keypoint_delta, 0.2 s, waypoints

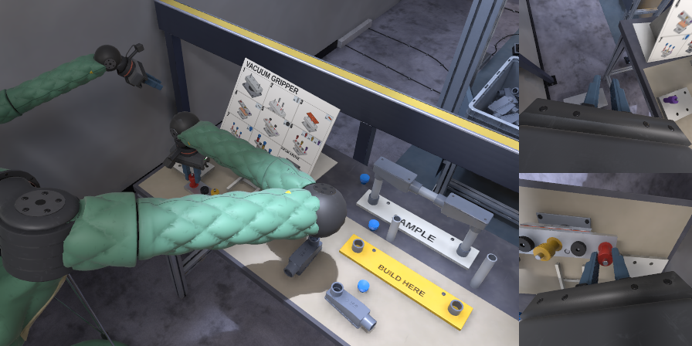R -209 1051 986, 0 100 0, -93 0 37, 24. L -374 995 1405, 66 70 26, 37 -1 -93, 19. Camera 1153, 0 72 69, 100 0 0

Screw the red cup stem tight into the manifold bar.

R500500499474501503526501498 L500500500500500500500500500
